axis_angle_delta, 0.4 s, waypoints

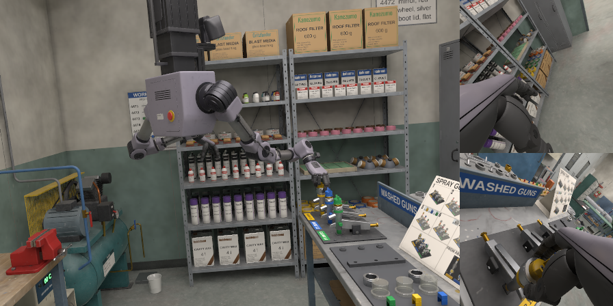R 577 -278 143, 1 1 -100, -25 -97 -1, 39, tips 14 19 124, 23 73 125, 5 72 125, -12 42 56, -28 40 51. L 400 362 282, 0 0 -100, -100 0 0, 96, tips 15 12 123, 26 -105 124, 5 -106 125, -16 -106 122, -40 -102 103. Base. Camera -892 -1358 583, 64 76 -13, 76 -65 -8

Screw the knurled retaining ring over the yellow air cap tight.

right position: 0.1 0.0 0.0; rotation: -0.01 0.04 -1.00 11.0; gripper: 2.4; thumb: 0.5 1.8 -0.4; index: -0.1 -0.8 -0.1; middle: 0.0 -0.9 -0.3; ring: 0.0 0.1 0.0; little: 0.0 0.1 -0.1
left position: 0.1 0.0 0.0
base: 0.0 0.0 0.0
